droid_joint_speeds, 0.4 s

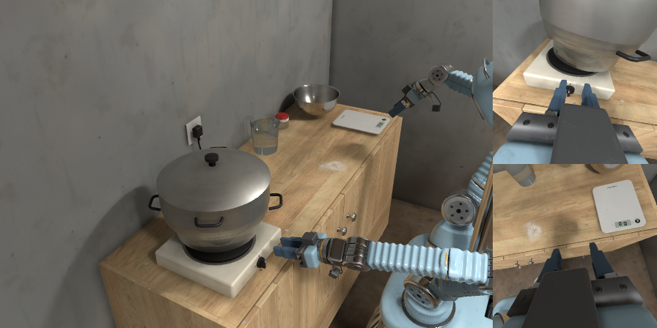R joints -1 -27 -9 102 -16 62 -13, 377 -402 914, 64 0 -77, -1 -100 -1, 56. L joints -17 -35 -34 132 -6 4 -34, 428 421 838, 96 3 -29, 3 -100 0, 32. Torso joints 253. Camera -56 1297 1735, 47 -71 -53, -85 -53 -5

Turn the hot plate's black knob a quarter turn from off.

[0.00, 0.00, 0.00, 0.00, 0.00, 0.00, 0.00, 0.40, -0.46, -0.22, -0.65, 0.22, -0.24, -0.26, -0.23, 0.66, 0.000]
